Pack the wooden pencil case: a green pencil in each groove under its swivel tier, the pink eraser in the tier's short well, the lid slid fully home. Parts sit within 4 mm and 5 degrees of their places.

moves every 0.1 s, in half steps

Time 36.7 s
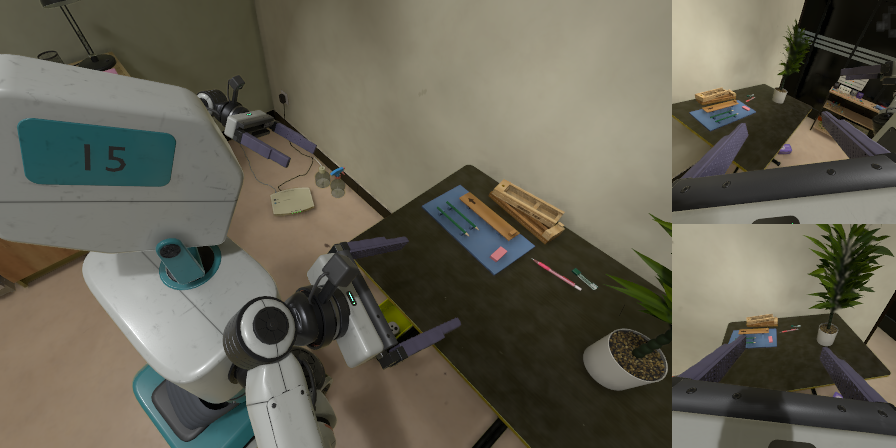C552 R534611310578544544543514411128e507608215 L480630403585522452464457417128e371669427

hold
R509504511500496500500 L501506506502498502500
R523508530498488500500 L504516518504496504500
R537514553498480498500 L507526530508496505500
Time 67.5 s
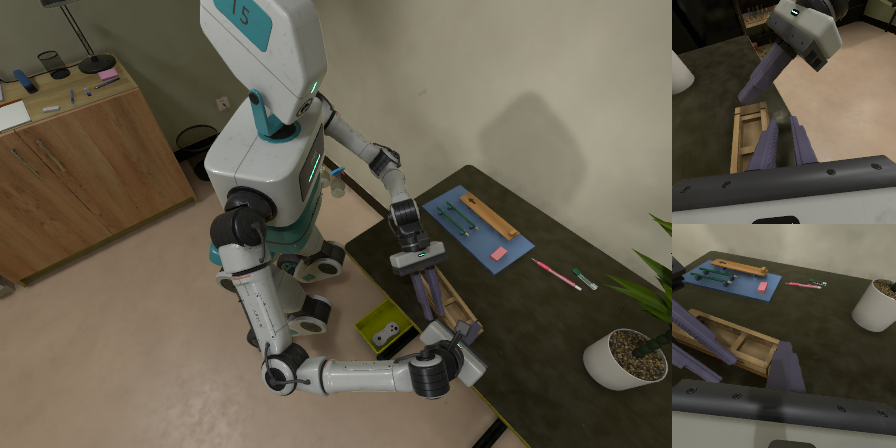C552 R583697324562558553565500424000e472686298 L561699331528562427407501465022e537682452

R500520500 L530528503
R502518500 L549518506
R502514500 L563506513
R500510500 L568500520
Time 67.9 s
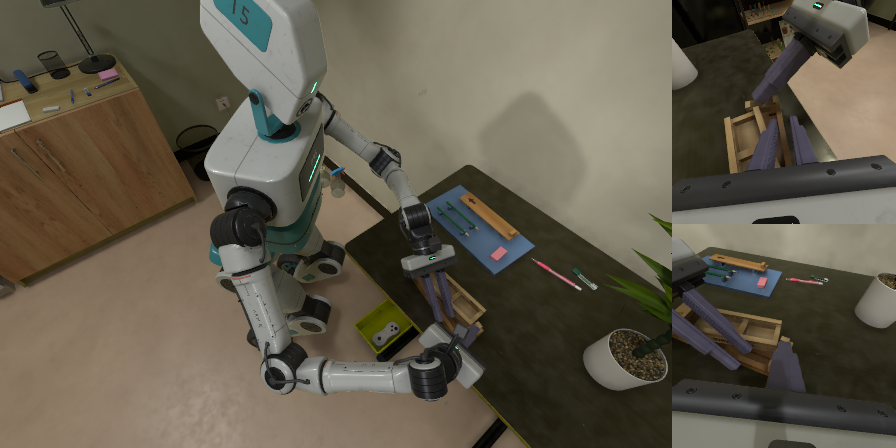C552 R583701324562557553565500424000e471687299 L570704333528562427406501465022e538681454

L565500533
L562500543
L554500550
L547500556
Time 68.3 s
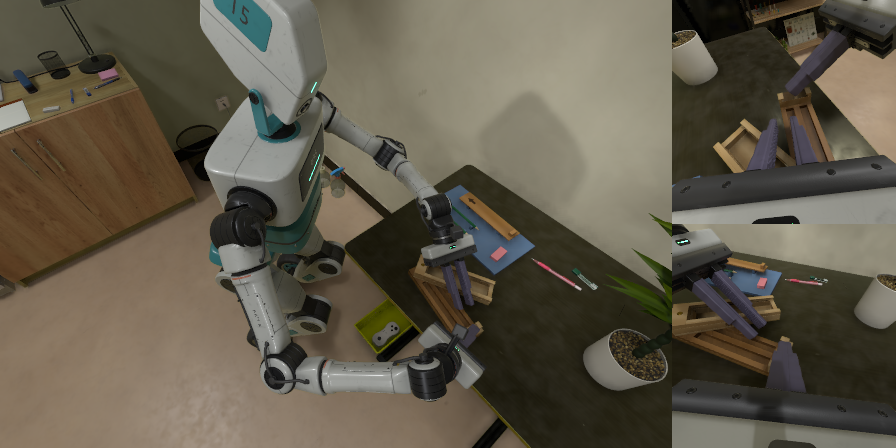C552 R583701324563557553565500424000e471688299 L582703340528562427406501465022e541679461

L539502561
L533502563
L527500558
L520500550
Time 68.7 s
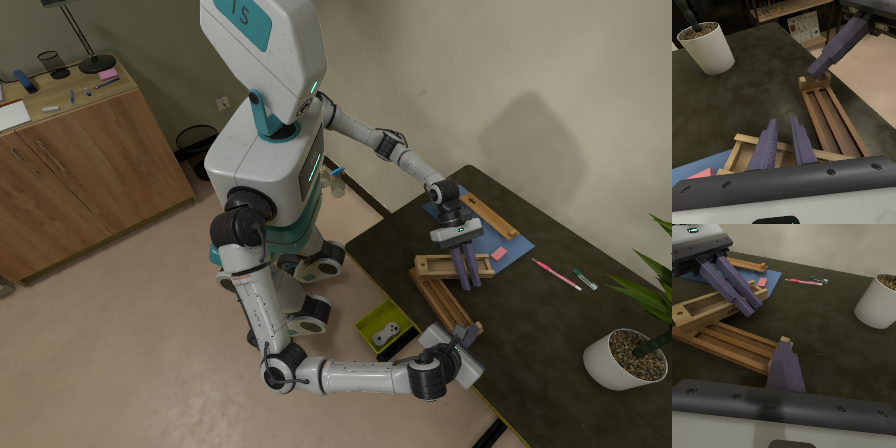C552 R583701324563557553565500424000e471688299 L591703355528562427407501464022e542679472

L515502537
L512502525
L505500512
hold
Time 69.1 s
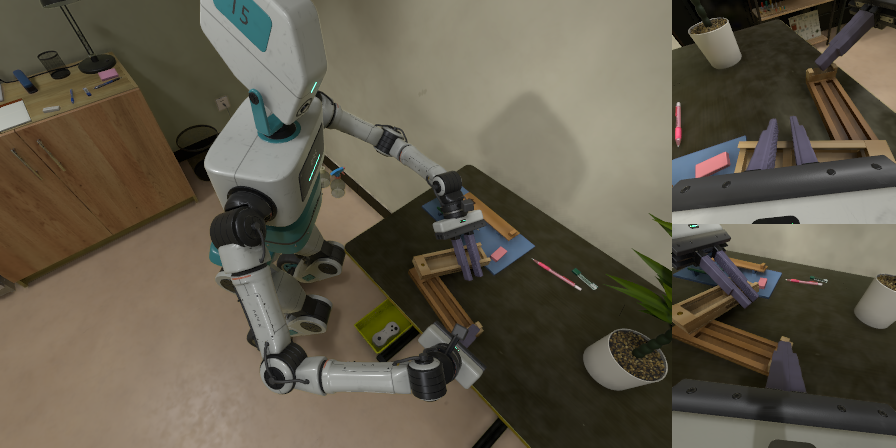C552 R583701324563557553565500424000e471688299 L593703361528562427406501465022e542679476

L500500500
hold
L502498500
L502486496
L503472492
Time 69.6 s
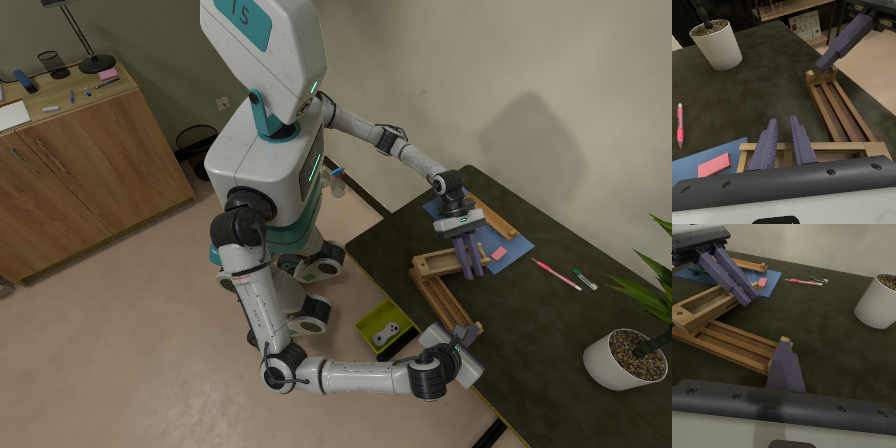C552 R583701324563557553565500424000e471688299 L593701360528562427407501465022e543678476

L504466502
L504468520500498500500
L504476552500494500500
L505490580500492500500
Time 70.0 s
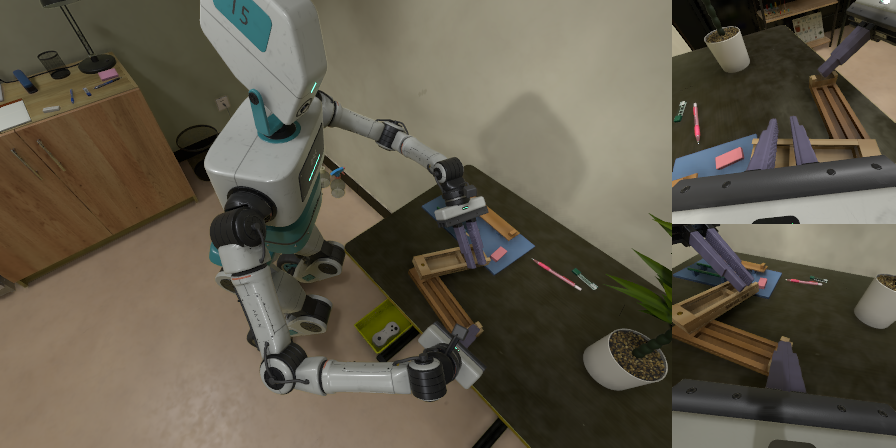C552 R583701324563557553565500424000e471688299 L594695368531562428408501462022e544676480

L504500594498492500500
L504504600498490502500
L505502602500490502500
L502502600500492500500
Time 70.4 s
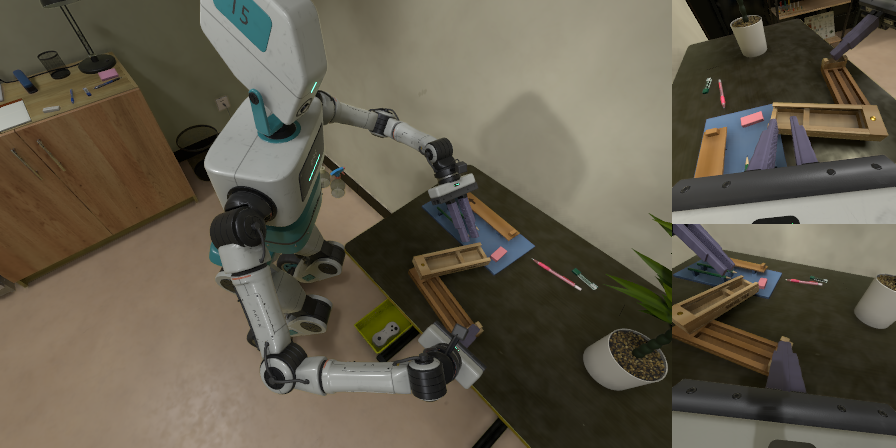C552 R583701324563557553565500424000e471688299 L595695390536561429411500455022e538677499

L502504600500492500500
L505502602500492500500
L505502602500492500500
L504502596500492500500
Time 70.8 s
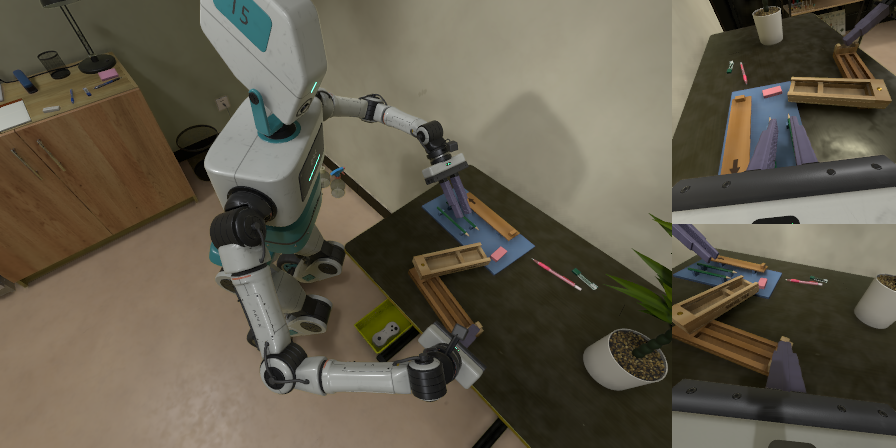C552 R583701324563557553565500424000e471688299 L596696412540561431414500449022e529674517

L503502580502492500500
L503502560500494500500
L503502534
hold
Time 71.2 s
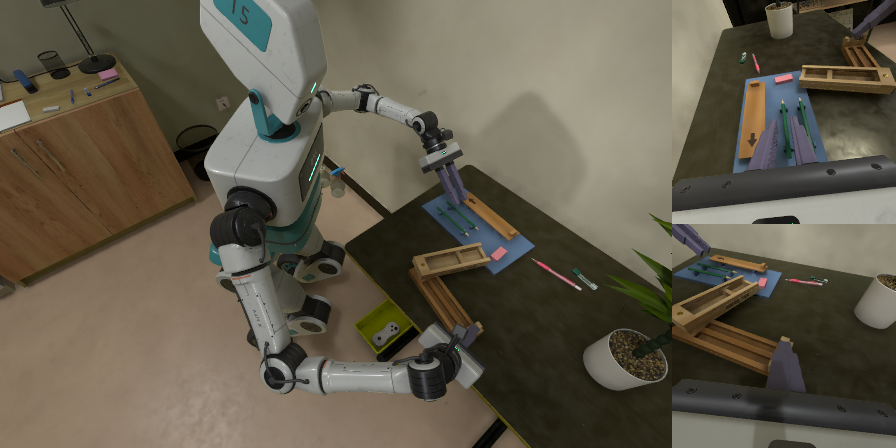C552 R583701324563557553565500424000e471688299 L596696423543560433415500447022e522670527

hold
hold
hold
L504514496
L505526492
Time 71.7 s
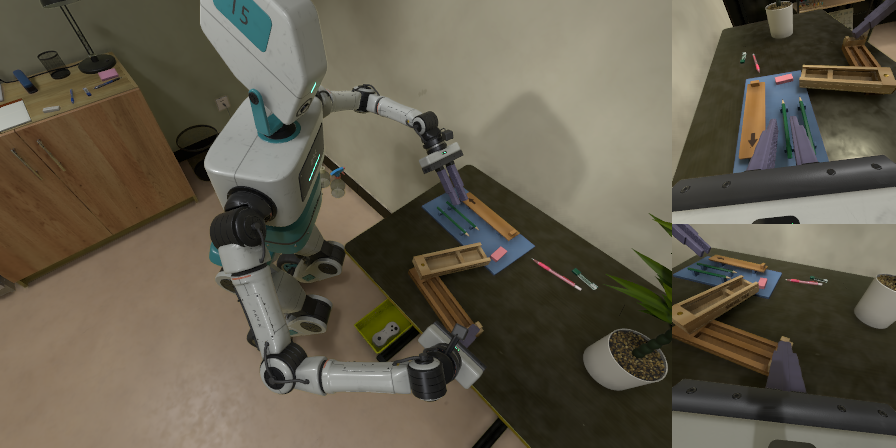C552 R583701324563557553565500424000e471688299 L596697423543561433415500447022e522671526

L505536490
L505536490500498500500
L503530494
L502520498
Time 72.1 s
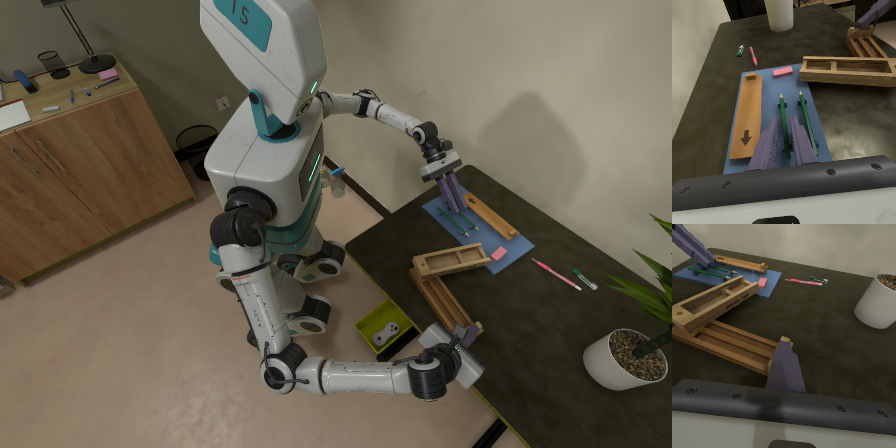C552 R583701324563557553565500424000e471688299 L597704421543561433416500446022e522674524

L500510500
hold
hold
L500500500502500502478
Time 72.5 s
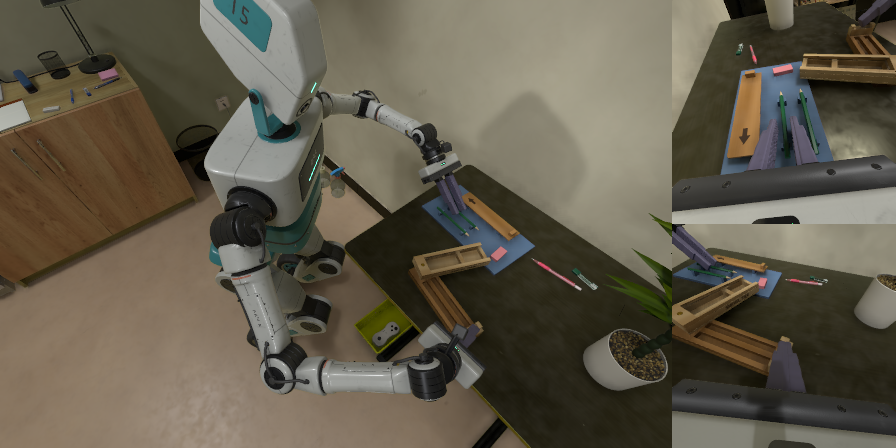C552 R583701324563557553565500424000e471688299 L597705421543561433416500446022e522674524

hold
L500500500500500500500
hold
L502500500
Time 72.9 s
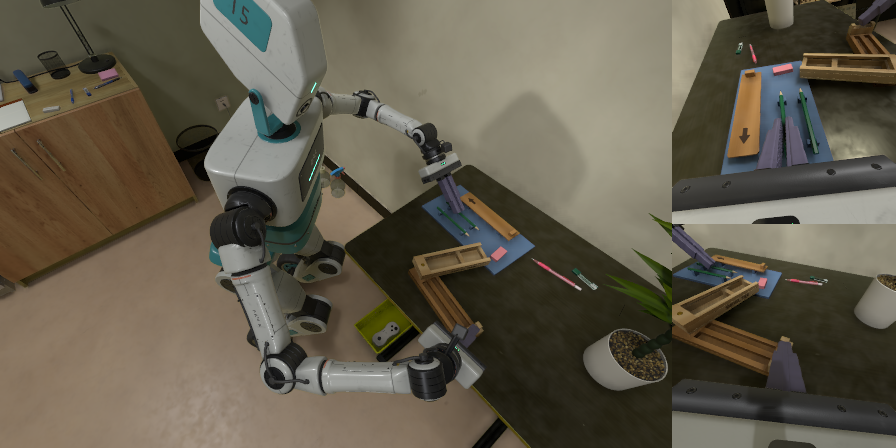C552 R583701324563557553565500424000e471688299 L597705421543561434416500446007e522674524

hold
hold
hold
L500490500
L498476500
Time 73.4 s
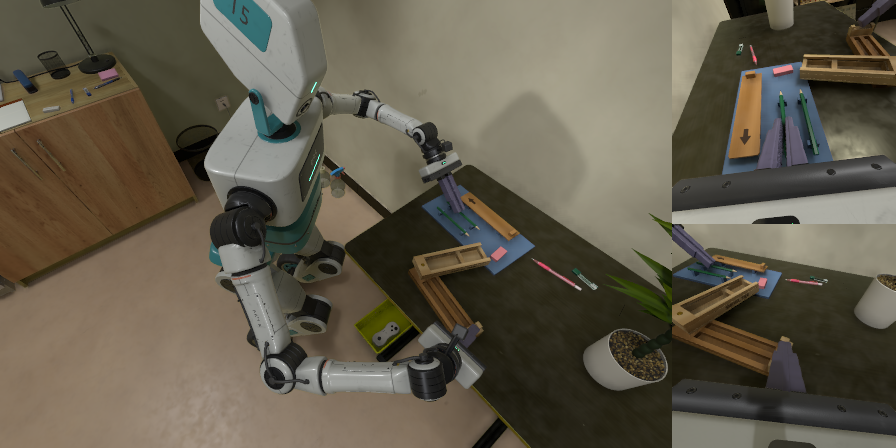C552 R583701324563557553565500424000e471688299 L597704421543561434416500446007e522674524

L494462501
L487456493
L479464470500502500500
L473478444500504500500
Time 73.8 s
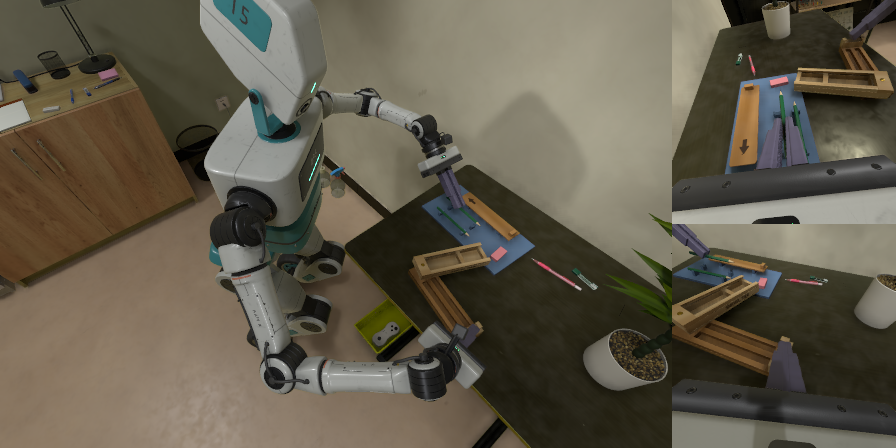C552 R583701324563557553565500424000e471688299 L594696417542561433415500447007e524672524

L468492424500504500500
L465498413500504500500
L464502407500504500500
L464502405500504500500
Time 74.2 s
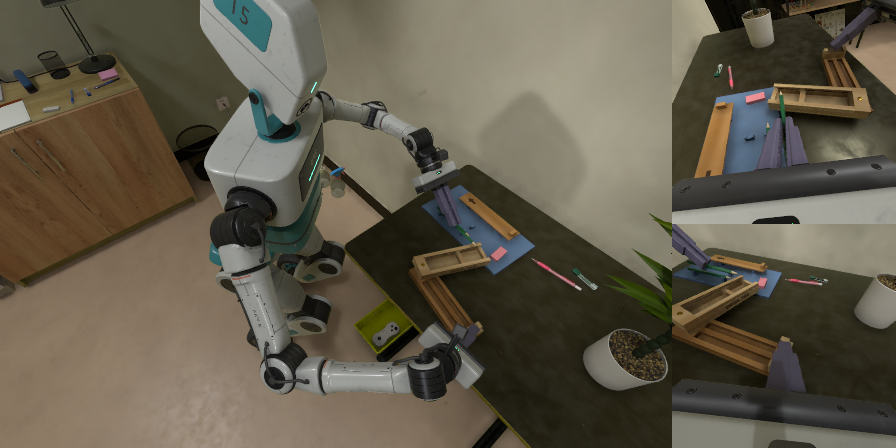C552 R583701324563557553565500424000e471688299 L586695398540561432414501449007e531678511

L464502407500506500500
L464502407
L464502407498504500500
L464502407498504500500
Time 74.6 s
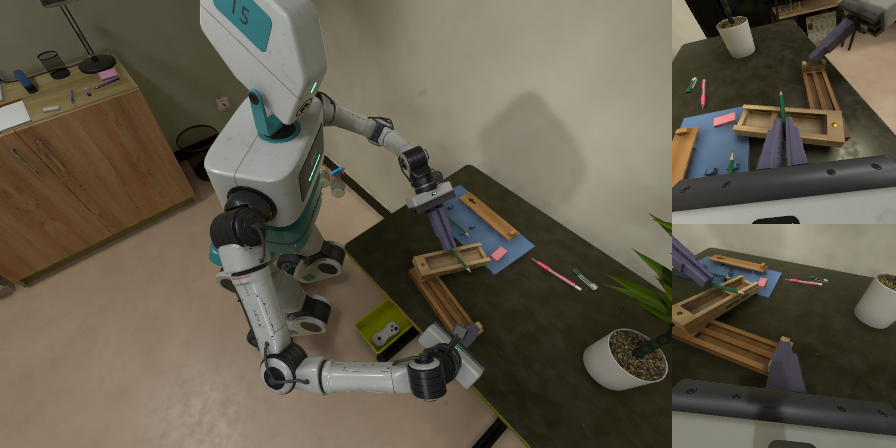C552 R583701324563557553565500424000e471688299 L578695377538561430412500452007e537682494

L464502409500506500500
L464502409
L464502409500504500500
L466502411500504500500
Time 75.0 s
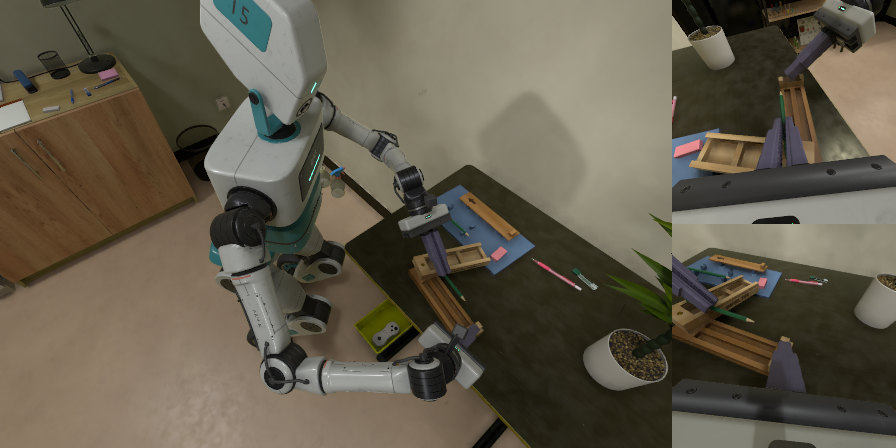C552 R583701324563557553565500424000e471688299 L570696357536561430411500455007e539684476

L472502426500504500500
L477502444
L487500469498502500500
hold
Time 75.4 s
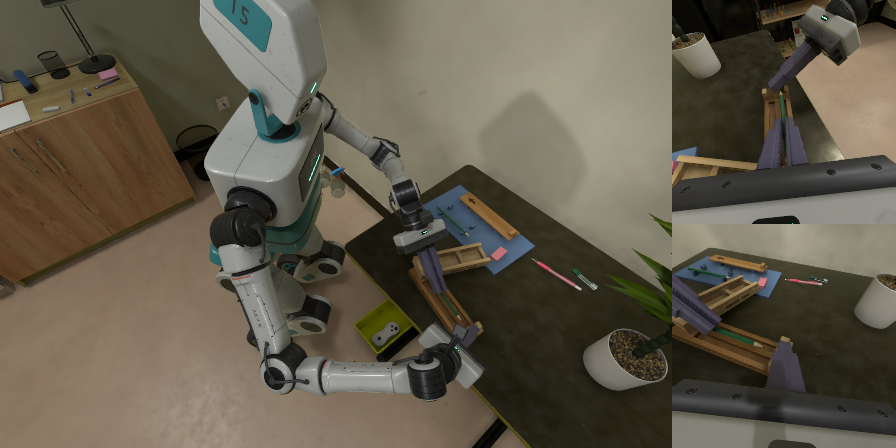C552 R583701324563557553565500424000e471688299 L566696347534561429410500457007e539684464

hold
hold
L502510498506500501500
L502522498510500505500
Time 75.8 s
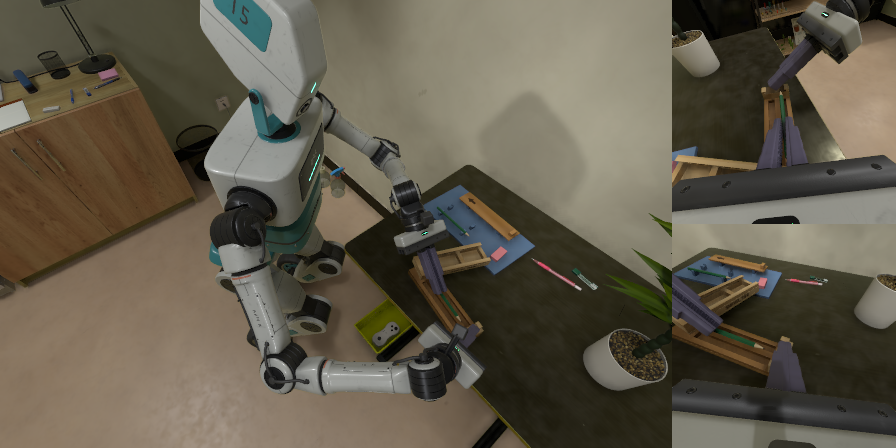C552 R583701324563557553565500424000e471688299 L566697347534563430410501457007e539684464

L502528496513500507500
L504530496512500505500
L504524496508500503500
L502518498504500502500
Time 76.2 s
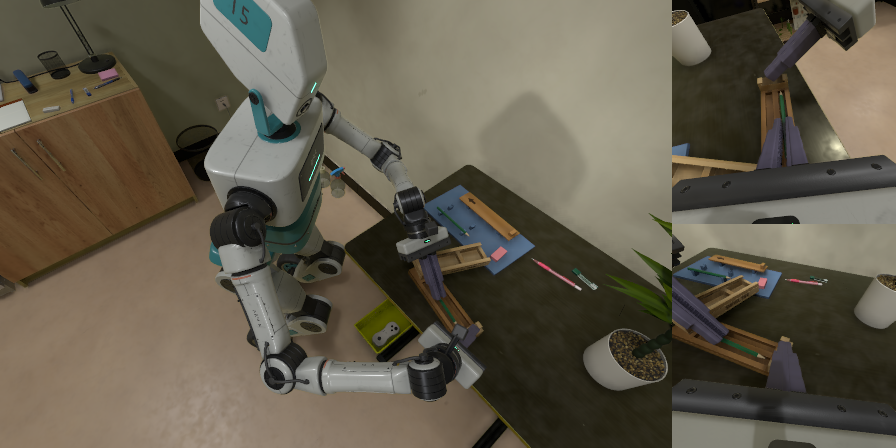C552 R583701324563557553565500424000e471688299 L567703346531569435410500457007e539682460

L500514500
L500512500500500500513
hold
hold
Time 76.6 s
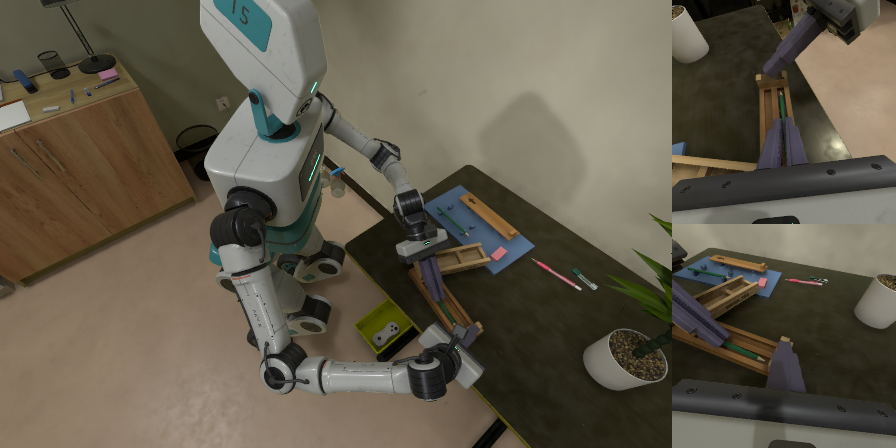C552 R583701324563557553565500424000e471688299 L567705346531569435410501457007e539683460

hold
hold
hold
hold
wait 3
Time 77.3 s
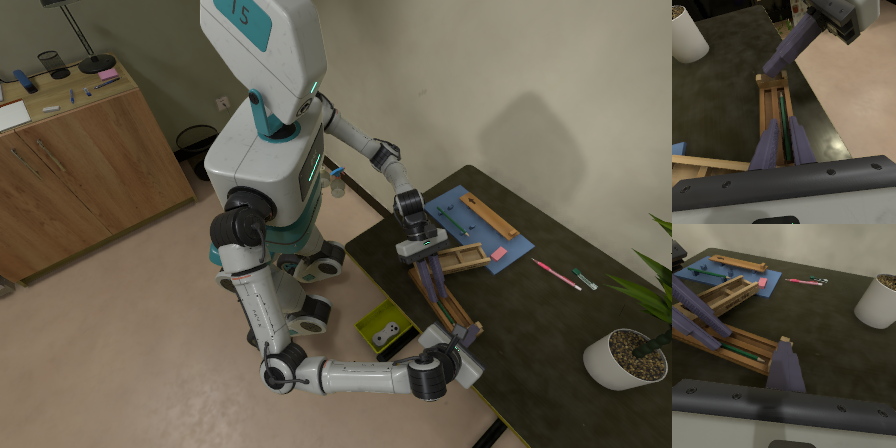C552 R583701324563557553565500424000e471688299 L567705346531569435410501457020e539683460

L500486500
L500468504
L501456514
L505458530500498500500
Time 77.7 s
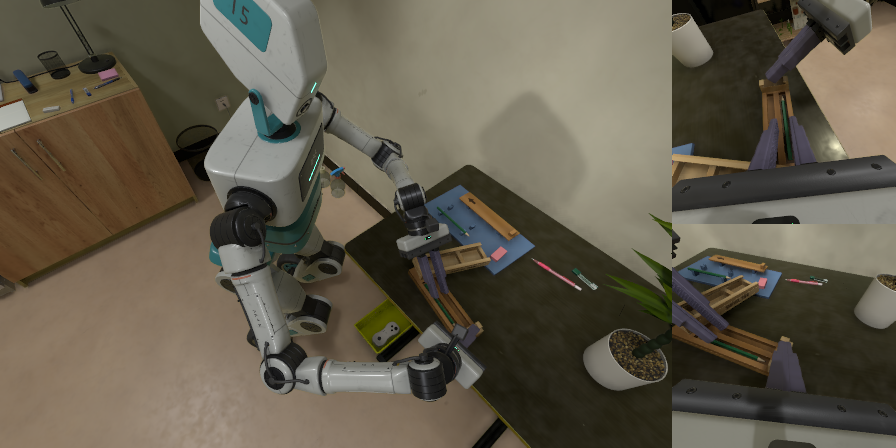C552 R583701324563557553565500424000e471688299 L567699348531569435410501457020e540680461

L514470551498496500500
L522486572498496498500
L526498588498496498500
L528502594496496498500
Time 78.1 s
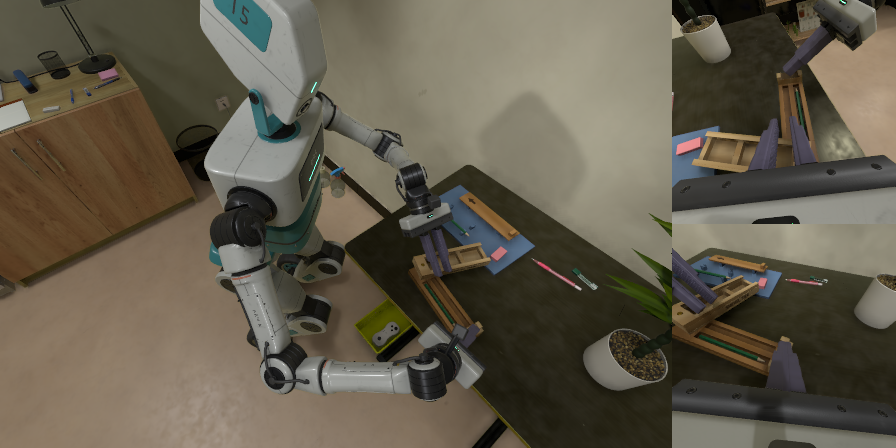C552 R583701324563557553565500424000e471688299 L571695362534568435411501454020e541681474

L530502594496496498500
L530504594498496498500
L528504596498496498500
L528504596496496498500
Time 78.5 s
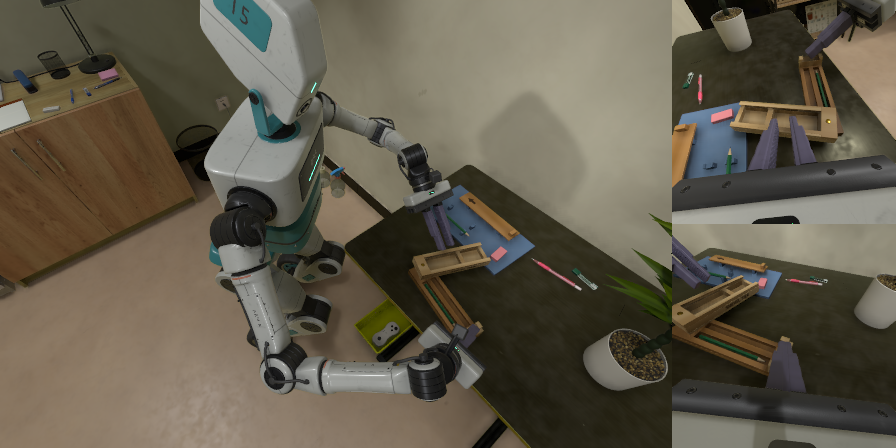C552 R583701324563557553565500424000e471688299 L576695381537566434412501452020e537682495

L530504596496494498500
L530502594
L530502594498496498500
L530502592496494498500
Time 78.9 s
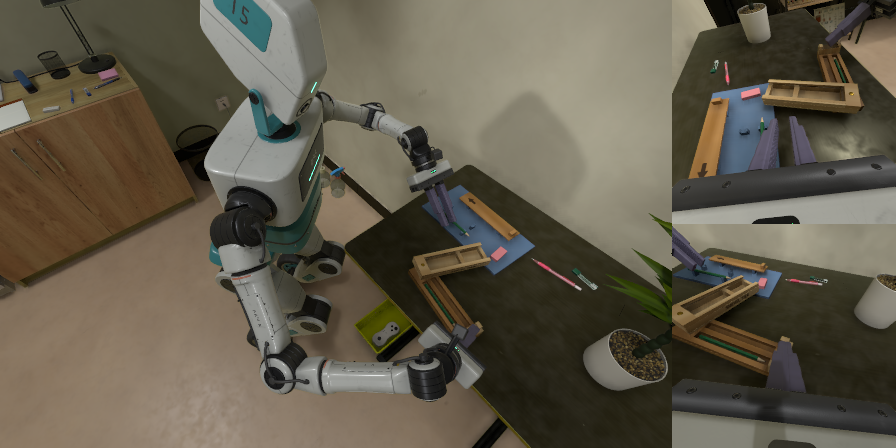C552 R583701324563557553565500424000e471688299 L583695404540563434414501448020e529679514

L525502576
L517502557498498500500
L511502531
hold
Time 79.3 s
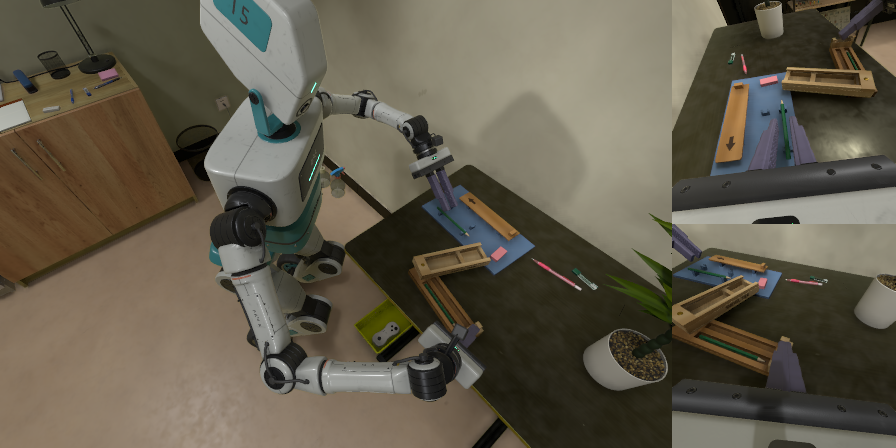C552 R583701324563557553565500424000e471688299 L587696417542562433415500447020e522674524

hold
hold
hold
hold
L502514496
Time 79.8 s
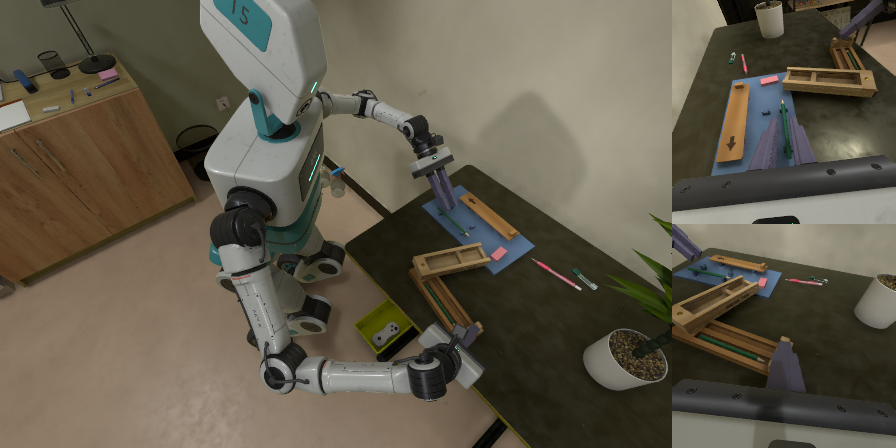C552 R583701324563557553565500424000e471688299 L587696417542562433416500446020e522674524

L503528494
L505536492
L505536492
L503530494
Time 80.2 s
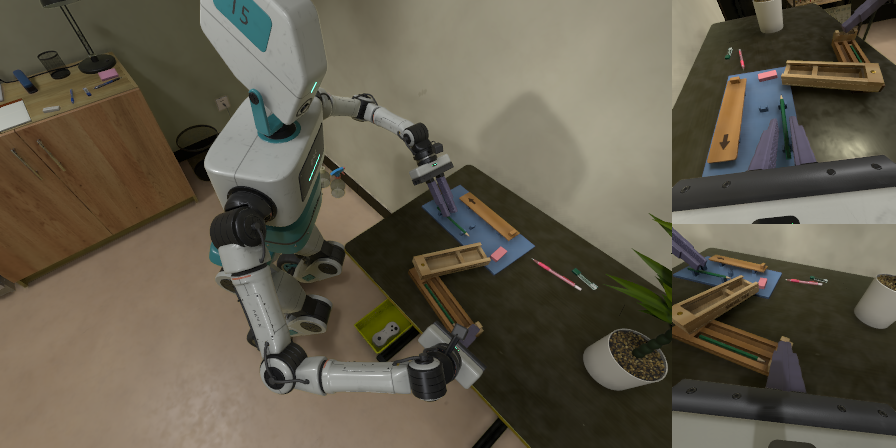C552 R583701324563557553565500424000e471688299 L588703416542562433415500447020e521677523

L502520498
hold
L500504500
hold
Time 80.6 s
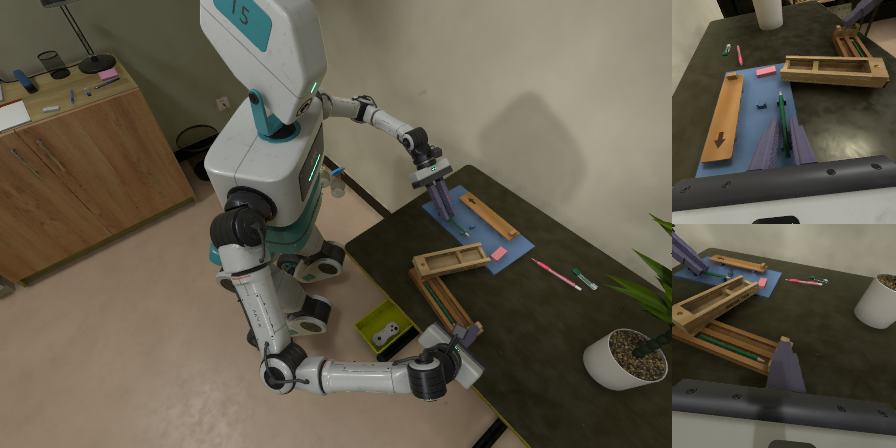C552 R583701324563557553565500424000e471688299 L588705415542562433415500447020e521678523

L500502500500498500480
hold
hold
hold
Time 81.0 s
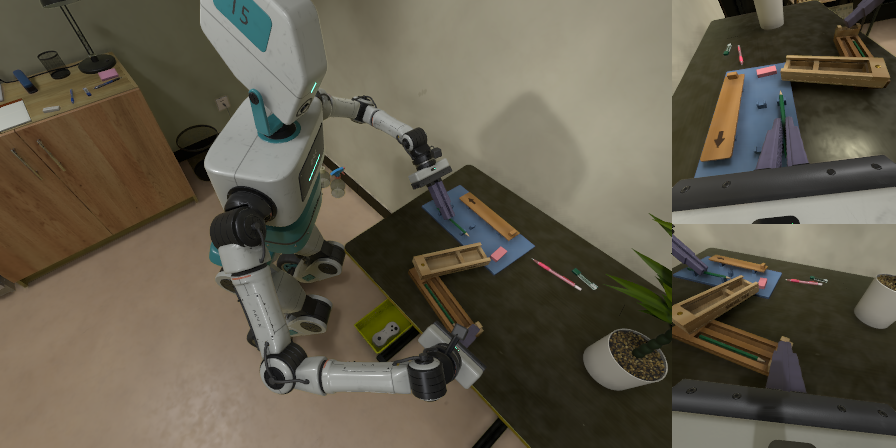C552 R583701324563557553565500424000e471688299 L588705415543562434416500446007e521679523

hold
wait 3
L500488502
L498476502
L496464500
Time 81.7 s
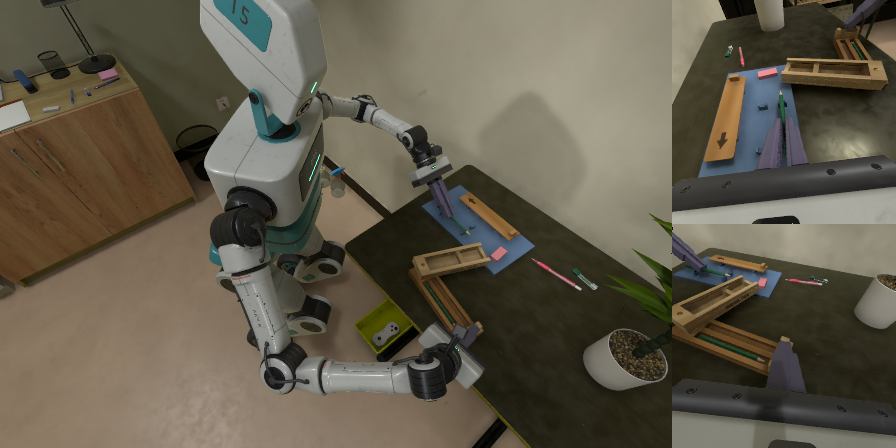C552 R583701324563557553565500424000e471688299 L588703416543562434416500446007e521678523

L491456493500502500500
L486464471
L483478443500504500500
L481492421500504500500
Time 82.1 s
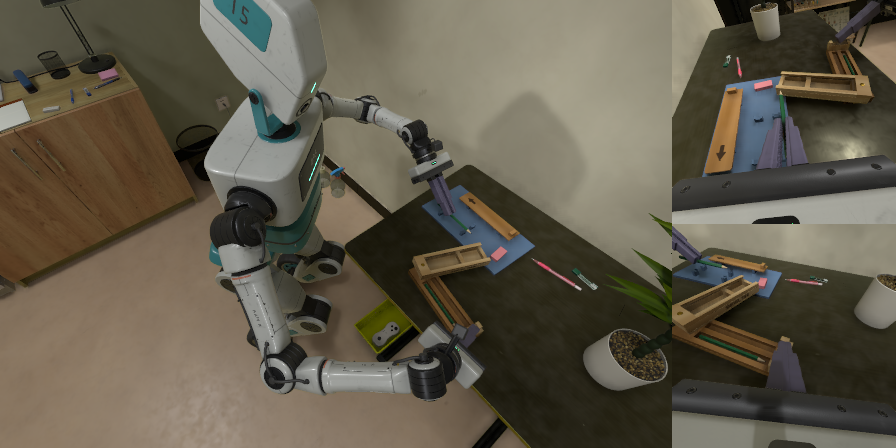C552 R583701324563557553565500424000e471688299 L585695409541562433415500447007e526678518

L480498409500504500500
L480502405500506500500
L480504405500506500500
L480504403500504500500
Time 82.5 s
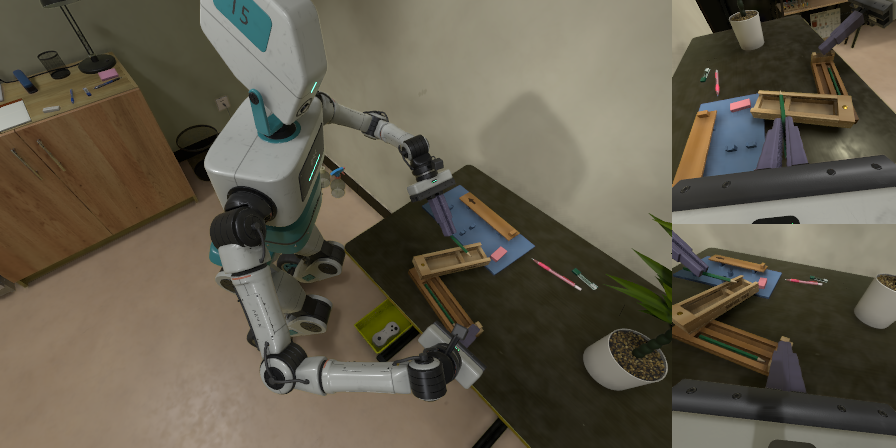C552 R583701324563557553565500424000e471688299 L581696389539562432413500451007e533683501

L480502403500504500500
L478502406500504500500
L480502405498504500500
L480502405498506500500
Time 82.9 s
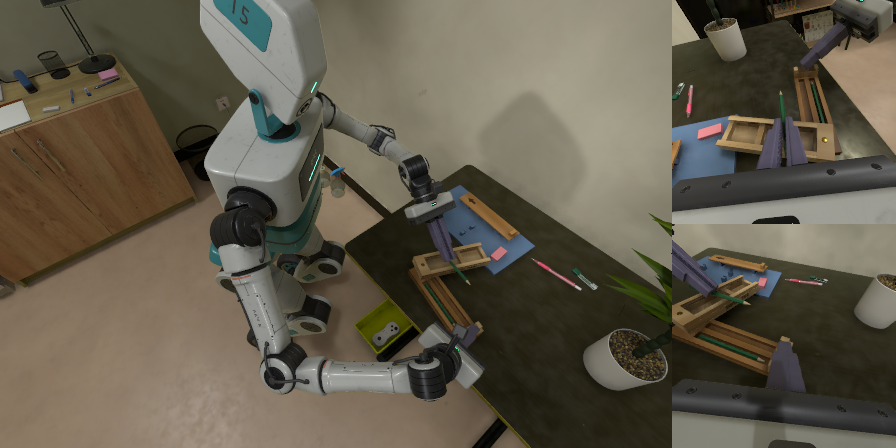C552 R583701324563557553565500424000e471688299 L576696368537562431412500453007e538685482

L480502409
L482502425500504500500
L487502443
L493500468
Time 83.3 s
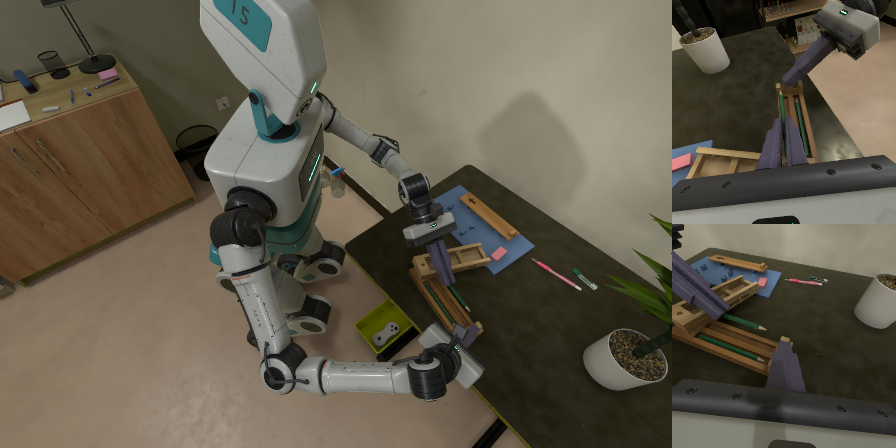C552 R583701324563557553565500424000e471688299 L573696351534562430410500456007e539684467

hold
L500500500
hold
L500502500
L502510498506502501500
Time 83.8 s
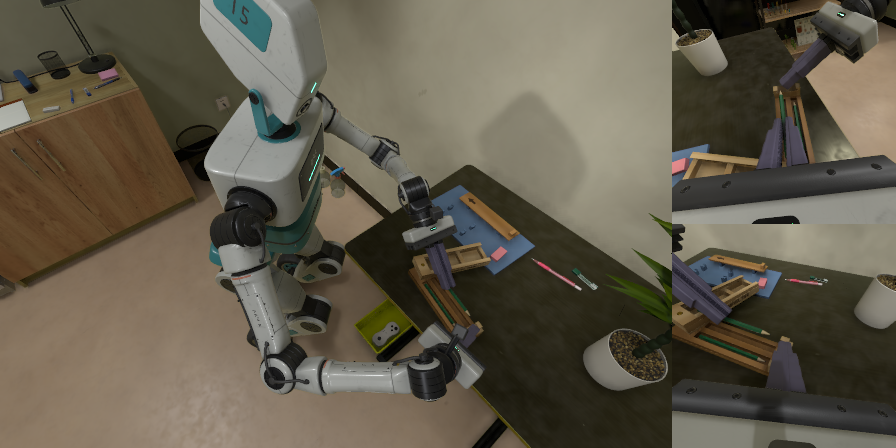C552 R583701324563557553565500424000e471688299 L572696350534562429410500456007e539684466

L504520498510502505500
L504526496513500507500
L504530496513498507500
L502526498510500503500
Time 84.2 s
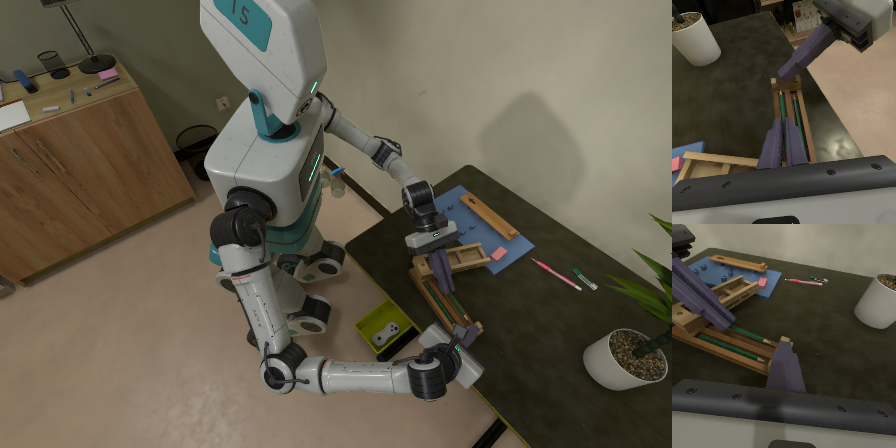C552 R583701324563557553565500424000e471688299 L573702349531569435410500456007e540682462

L502518498
L502514498
L500510498500500502513
L500506500
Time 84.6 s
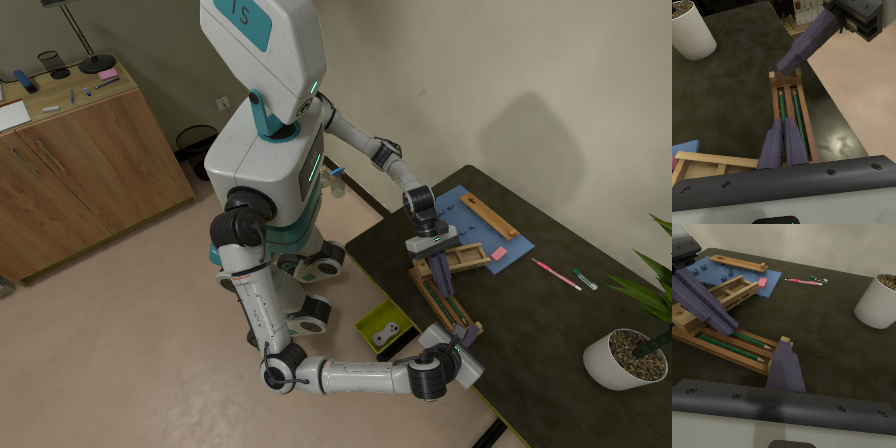C552 R583701324563557553565500424000e471688299 L573705349531571436410500457007e539682462

hold
hold
hold
hold
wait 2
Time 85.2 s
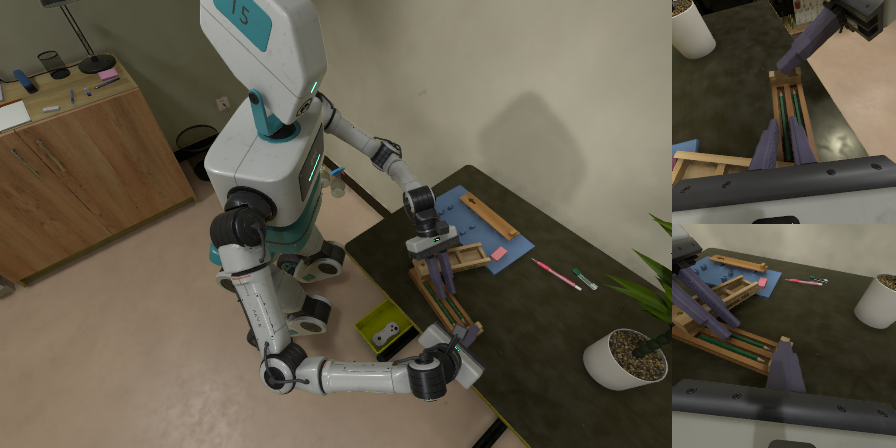C552 R583701324563557553565500424000e471688299 L573705349530571436410500457020e539682462

L500484502
L500466504
L509456511500498500500
L524458522500496500540
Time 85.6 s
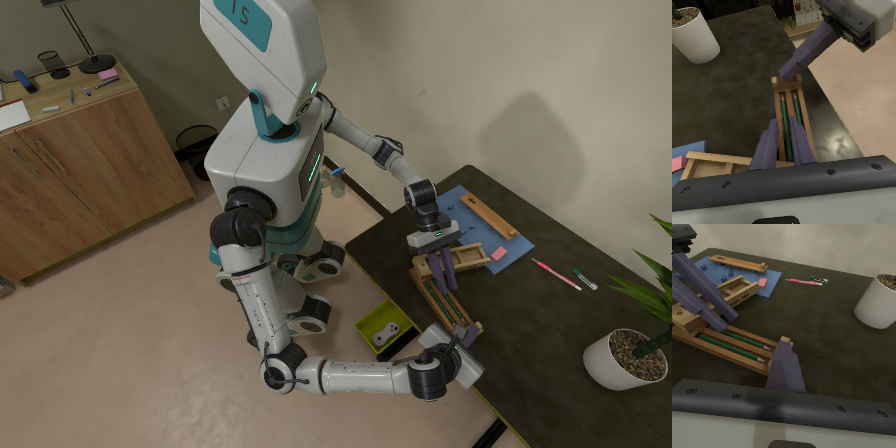C552 R583701324563557553565500424000e471688299 L573700350531571436410500456020e541680462

L547472538500492500540
L569488552500490500540
L581498561500488500540
L588502563500486500525
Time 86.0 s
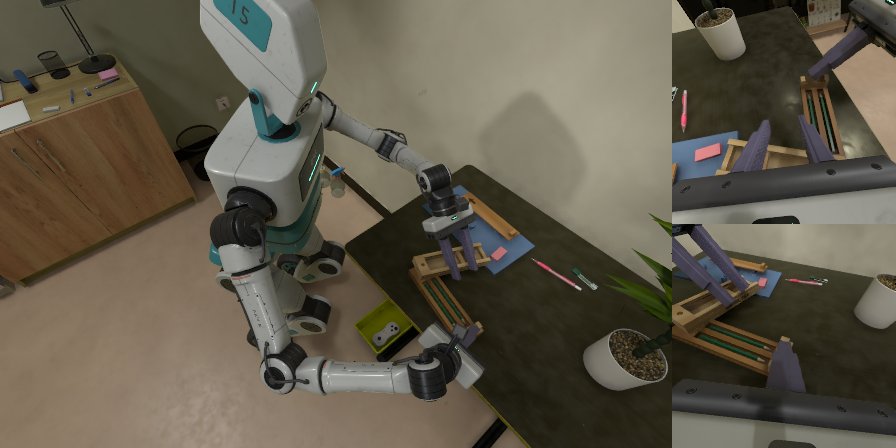C552 R583701324563557553565500424000e471688299 L587695361535571439414500450058e543677469

L588504565500486500500
L588504565500486498500
L588504565500486498500
L585504561502488500500
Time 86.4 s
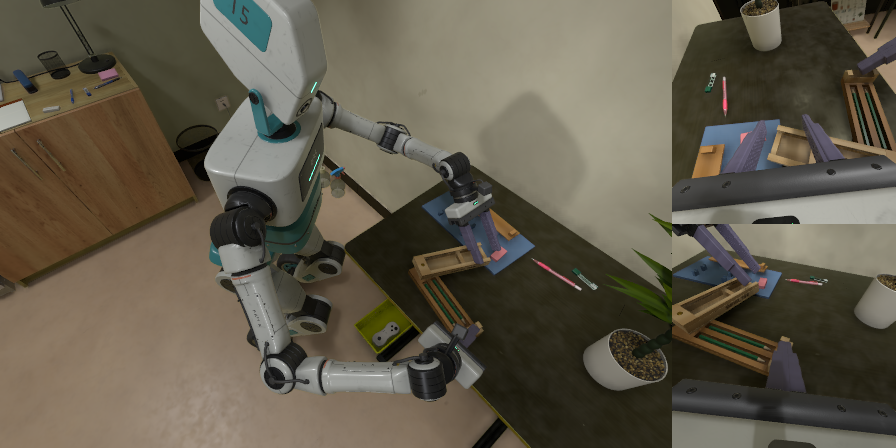C552 R583701324563557553565500424000e471688299 L606696375542570443419500441062e545675476

L573502552502490500500
L554500540500490500500
L528502522
hold
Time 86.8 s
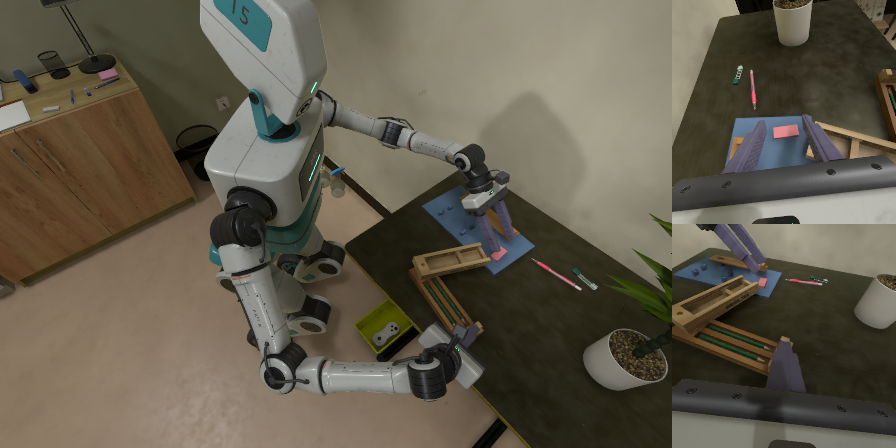C552 R583701324563557553565500424000e471688299 L618696384545571446423500436062e546672478

hold
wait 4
L500502498
hold
hold
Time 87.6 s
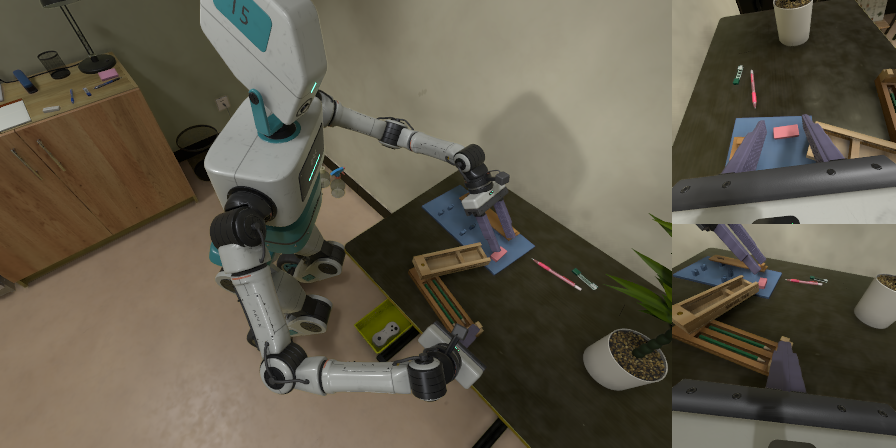C552 R583701324563557553565500424000e471688299 L618696384545571446423500436062e545672478

hold
L504510498
L506520496
L507530491
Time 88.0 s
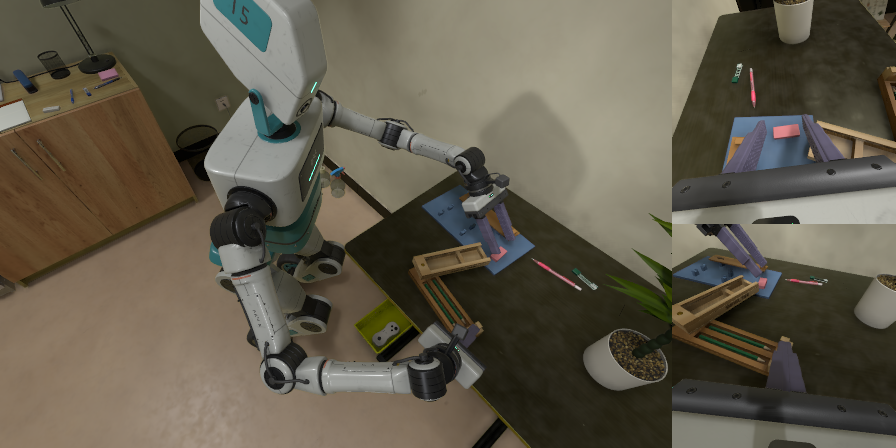C552 R583701324563557553565500424000e471688299 L619699383545571446423500436062e545673477

L507534491
L505532494
L504526496
L502520498
